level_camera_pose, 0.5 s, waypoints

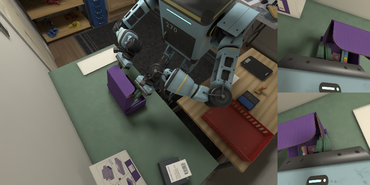R -120 682 527, -57 75 -34, -51 1 86, 2. L 4 681 344, -54 74 -39, -60 -1 80, 2. Base. Camera 857, 4 87 48, 100 -4 0
R470670382443575466449501586002 L501670336446574461440499580002 B500500500

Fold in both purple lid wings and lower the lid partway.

R475678387425549456451502587000 L507678340429549449440496580000
